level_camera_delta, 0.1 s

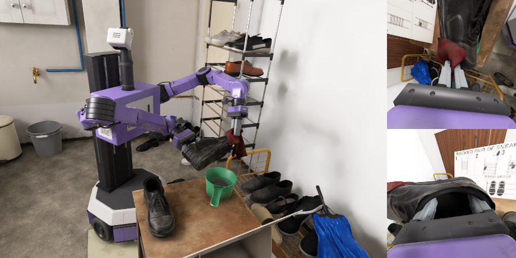R 62 511 848, 75 26 -61, -64 5 -77, 75. L 223 470 964, -6 88 -47, -41 41 81, 10. Base. Camera 1277, 3 43 90, 100 -6 0

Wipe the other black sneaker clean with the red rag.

R500498500501501498519 L479490485501500500496 B500500500
